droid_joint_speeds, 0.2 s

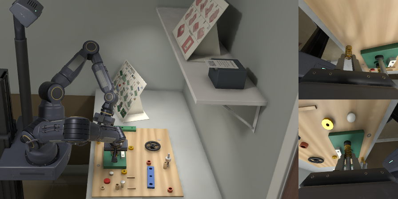R joints 39 46 48 116 -32 34 -64, 407 -86 91, 0 58 -81, -100 0 0, 21. L joints 37 47 40 120 -27 43 -96, 319 105 54, -29 -50 -82, 86 -50 0, 22. Torso joints 521. Base. Camera 354 -1588 1190, 12 88 -47, 99 -9 8

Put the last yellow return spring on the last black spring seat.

[-0.02, 0.05, -0.06, 0.00, -0.05, -0.06, 0.00, 0.86, 0.00, 0.00, 0.00, 0.00, 0.00, 0.00, 0.00, 0.85, 0.000, 0.000, 0.000, 0.00]
